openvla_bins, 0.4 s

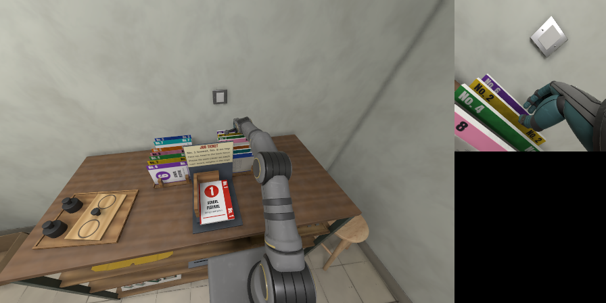R 51 -128 896, -2 45 89, -8 -89 44, 13, tips 13 26 104, 18 52 105, 4 52 105. Base. Camera 695, 0 -74 -67

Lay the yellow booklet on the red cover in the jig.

127 123 134 134 123 124 42 128 128 128 128 128 128 128 128 128 128 128 128
